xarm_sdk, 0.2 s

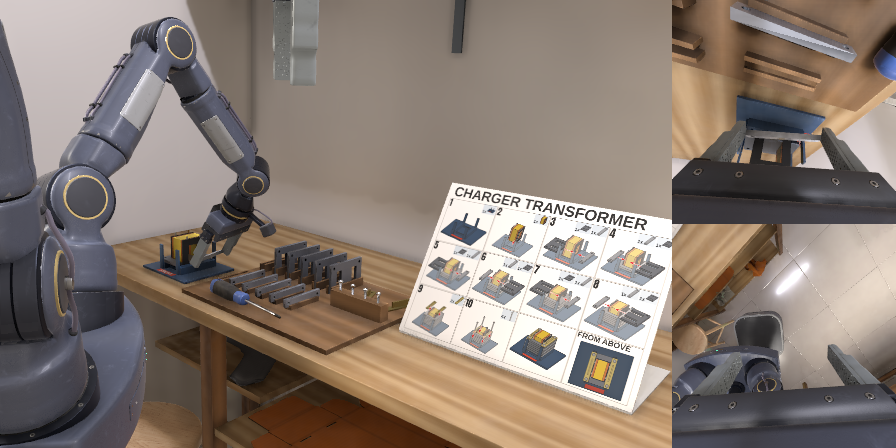R 347 -279 481, 0 0 -100, 0 -100 0, 110. L 288 540 58, -38 34 -86, -66 -75 -1, 96. Base. Camera 260 -889 493, 20 95 -25, 98 -20 3
right.set_servo_cartesian([346.5, -279.3, 481.2, -180.0, 0.1, 0.0])
right.set_gripper_position(850)
left.set_servo_cartesian([288.4, 540.3, 57.8, -179.3, 30.9, -40.7])
left.set_gripper_position(740)
base.move(0.0, 0.0, 0.0)

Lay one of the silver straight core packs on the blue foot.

right.set_servo_cartesian([346.5, -279.2, 481.1, -180.0, 0.0, 0.0])
left.set_servo_cartesian([281.4, 549.0, 48.5, -179.9, 34.3, -51.7])
left.set_gripper_position(709)
